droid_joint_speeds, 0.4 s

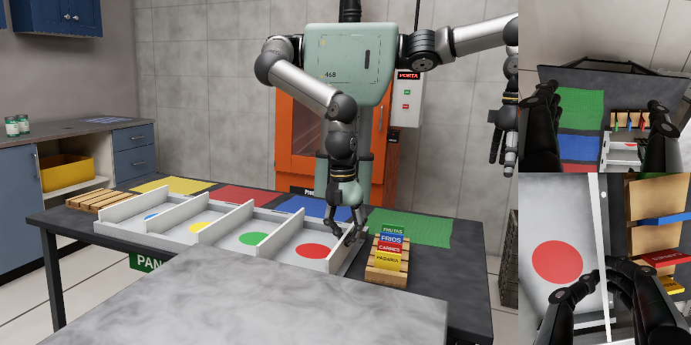R joints 82 -2 -108 55 -64 6 71, 597 41 59, 1 11 -99, 22 97 11, 2, tips 0 -12 145, 23 7 145, 0 7 146, -23 7 146. L joints 127 66 -132 110 -77 11 -61, 466 409 238, 1 -1 -100, 98 -20 1, 126, tips 0 76 145, 23 -74 147, 0 -74 147, -23 -74 147. Torso joints 815. Base. Camera 1557 53 460, -94 -23 -25, -24 97 1

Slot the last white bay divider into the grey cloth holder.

[-0.04, -0.03, -0.02, -0.07, 0.03, 0.01, -0.03, 1.00, 0.000, 0.000, 0.000, 0.000, 0.000, 0.000, 0.000, 0.000, 0.000, 0.000, 0.000, 0.000, 0.00, -0.01, 0.00, -0.01, 0.00, 0.00, 0.00, 0.00, 0.000, 0.000, 0.000, 0.000, 0.000, 0.000, 0.000, 0.000, 0.000, 0.000, 0.000, 0.000, 0.000, 0.000, 0.000, 0.000]
